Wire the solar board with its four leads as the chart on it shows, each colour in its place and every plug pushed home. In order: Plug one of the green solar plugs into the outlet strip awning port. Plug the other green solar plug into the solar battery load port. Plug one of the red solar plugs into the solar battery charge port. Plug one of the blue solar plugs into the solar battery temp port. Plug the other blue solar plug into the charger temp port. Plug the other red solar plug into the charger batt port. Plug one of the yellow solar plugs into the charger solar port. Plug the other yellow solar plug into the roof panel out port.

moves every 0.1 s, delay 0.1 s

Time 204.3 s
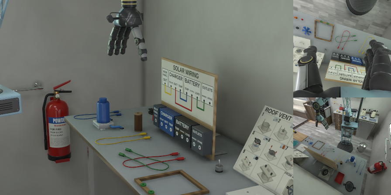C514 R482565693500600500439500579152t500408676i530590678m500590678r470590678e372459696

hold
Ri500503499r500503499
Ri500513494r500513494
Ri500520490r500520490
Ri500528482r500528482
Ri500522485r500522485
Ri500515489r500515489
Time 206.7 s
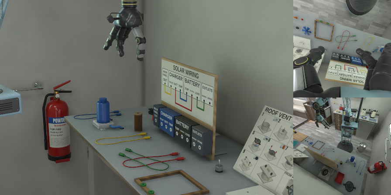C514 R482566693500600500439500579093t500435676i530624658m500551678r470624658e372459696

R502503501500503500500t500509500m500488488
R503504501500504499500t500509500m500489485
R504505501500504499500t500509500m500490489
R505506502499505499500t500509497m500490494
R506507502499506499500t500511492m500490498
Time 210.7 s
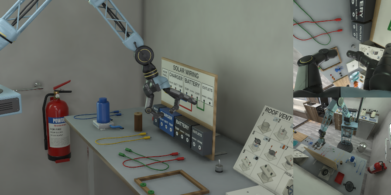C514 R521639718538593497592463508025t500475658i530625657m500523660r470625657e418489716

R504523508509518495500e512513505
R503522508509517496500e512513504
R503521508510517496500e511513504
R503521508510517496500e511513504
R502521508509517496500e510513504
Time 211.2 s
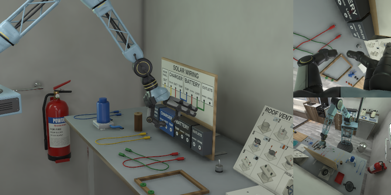C514 R523650722543590499586458471025t500475658i530625657m500523660r470625657e424496719

R501520507509516496500e510513504
R501520508510516496500
R501520508510516496500
R501518506510515497500
R500517506509514497500
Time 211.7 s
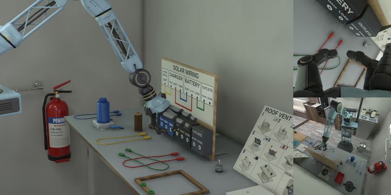C514 R524660726549587501571461442025t500475658i530625657m500523660r470625657e429503722

R499516505509513497500
R499515506509512497500
R499514505509512498500e507510501
R499514505508511498500
R499513506507510498500
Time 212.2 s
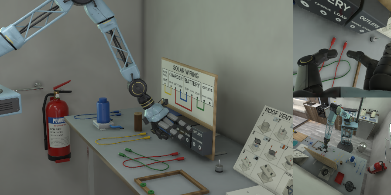C514 R524668728552585503554470421025t500475658i530625657m500523660r470625657e432508723

R498512505507509498500e506509502
R498511503507509498500e505508502
R499510504507508498500e505508502
R499509504506508499500e504508502
R499508503506507499500e504507502
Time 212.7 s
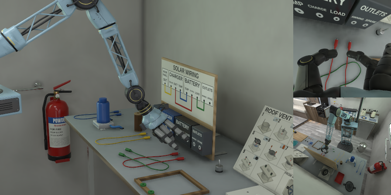C514 R523674731556583505539479410025t500475658i530625657m500523660r470625657e435512724

R499507502505506499500
R499506502504505499500
R499506503504505499500
R499505502504504499500e502504501
R499504501503503499500e501503502
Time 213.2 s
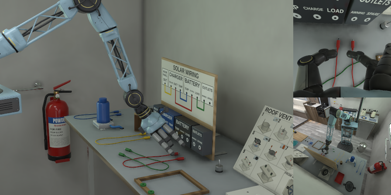C514 R523678732557582506529486405025t500475658i530625657m500523660r470625657e436515725

R499503501502502500500
R499502501501502500500
hold
hold
hold
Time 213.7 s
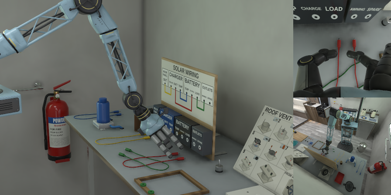C514 R522679733558581506526489404025t500475658i530625657m500523660r470625657e436516726

R504503502
R508508505
R511512507
R512513507500501500500
R512511506
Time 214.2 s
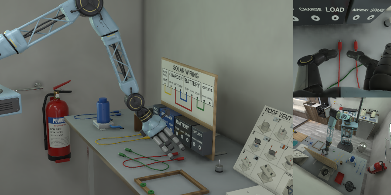C514 R526682735558582506526488404025t500475658i530625657m500523660r470625657e439521728

R510508505
R507506502
R505504501
hold
hold
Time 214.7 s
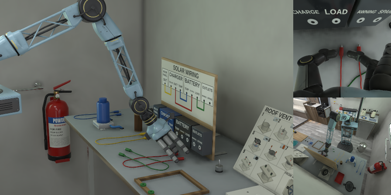C514 R530686737558582505525489404025t500475658i530625657m500523660r470625657e440525729

hold
hold
R500502500
R500504500
R500505500
R500505500
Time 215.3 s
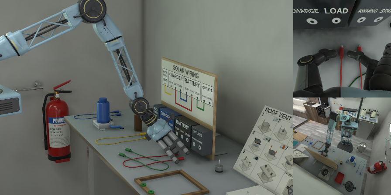C514 R530687737558582505525489404025t500475658i530625657m500523660r470625657e441526729

R500505500
R500505500
R500504500
R500500500
hold
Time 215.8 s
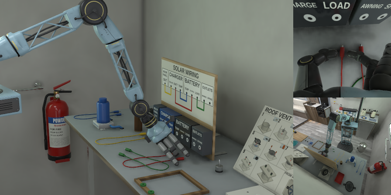C514 R530689737558581505525489404024t500475657i530625657m500523660r470625657e441527729

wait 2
Rt500500501
hold
Rm500499500
R501499499t500504500m500495500
Rt500505500
R501499500m500495500
Rt500504500m500495500
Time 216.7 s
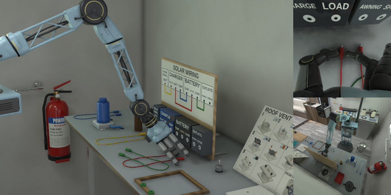C514 R530689736558582505525489404016t500479658i530625657m500518660r470625657e441527729

Rt500503500m500495500
Rt500503500m500495500
Rt500504500m500495500
Rt500504500m500495500
Rt500504500m500495500
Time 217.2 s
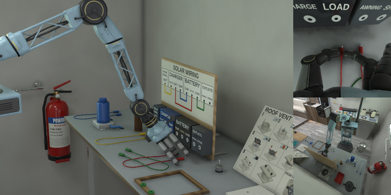C514 R530689737558581505525489404007t500483659i530625657m500513661r470625657e441527729

Rt500502498i500499501m500495497r500499501
Rt500505496i500494505m500490493r500494505
Rt500508494i500493506m500485490r500493506
Ri500493506r500493506
Rt500510494i500492506m500484490r500492506
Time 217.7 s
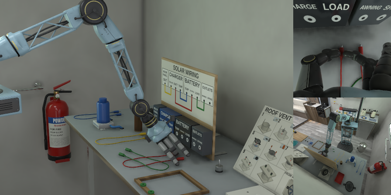C514 R530689737558581505525489404006t500483658i530619662m500512661r470619662e441527729

Rt500509495i500492506m500485492r500492506
Rt500507496i500492506m500488494r500492506
Rt500508495i500492505m500487492r500492505
Rt500509494i500492505m500486491r500492505
Ri500503497m500485491r500505496
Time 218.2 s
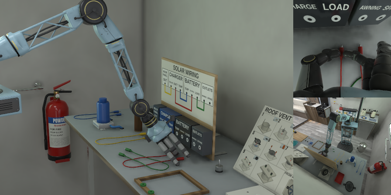C514 R530688736558581505525488404006t500483659i530606671m500512661r470613666e441527730

Rt500510494i500509494r500508494
Ri500509494r500508494
Ri500509494r500508493
Ri500508493
Rr500503497
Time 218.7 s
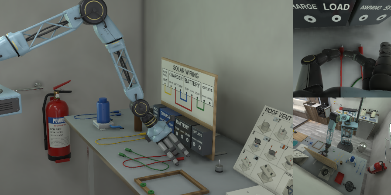C514 R530689737558581505525488404006t500483659i530619662m500512661r470623658e441527729

Rr500500501
hold
hold
hold
R499491499
